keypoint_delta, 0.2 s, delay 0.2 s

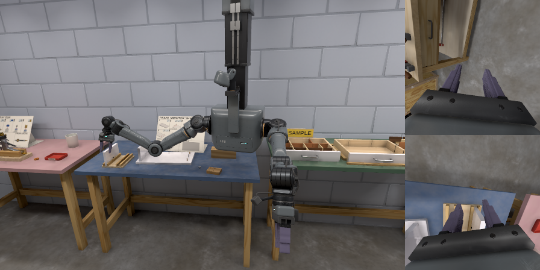R -687 593 1490, -22 97 -10, -96 -23 -17, 46. L 227 567 578, -10 86 -49, 7 50 86, 50. Base. Camera 748, -1 32 95, 100 4 0

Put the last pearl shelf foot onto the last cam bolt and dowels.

R457500594539496503534519533 L500500500 B500500500
